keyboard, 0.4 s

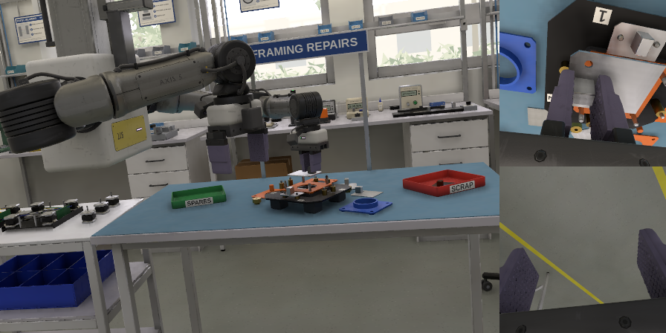R -34 155 935, 0 100 0, 63 0 78, 94. L 142 284 1469, -1 100 -1, -74 0 67, 19. Base. Camera 412, -2 18 98, 99 12 0

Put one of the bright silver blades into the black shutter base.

L> d39 f19 w19 x19
